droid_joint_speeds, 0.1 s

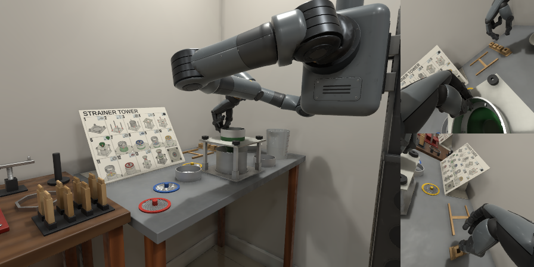R joints 29 46 -10 89 67 -77 -27, 636 -319 158, -1 -1 -100, 73 69 -2, 24, tips 17 27 124, 25 67 125, 6 66 124, -13 40 67. L joints 71 34 -81 119 37 -88 97, 486 -72 178, -2 0 -100, -100 6 2, 0, tips 16 -39 123, 24 -53 125, 6 -53 124, -14 -43 56. Torso joints 673. Base. Camera -35 775 312, 60 -79 -15, -80 -61 0

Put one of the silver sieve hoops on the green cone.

[0.00, 0.00, 0.00, 0.00, 0.00, 0.00, 0.00, 0.75, 0.000, 0.000, 0.000, 0.000, 0.000, 0.000, 0.000, 0.000, 0.000, 0.000, 0.000, 0.000, 0.00, 0.00, 0.00, 0.00, 0.00, 0.00, 0.00, 1.00, 0.000, 0.000, 0.000, 0.000, -0.010, 0.002, 0.000, -0.010, 0.002, 0.000, 0.000, 0.000, 0.000, 0.000, 0.000, 0.00]
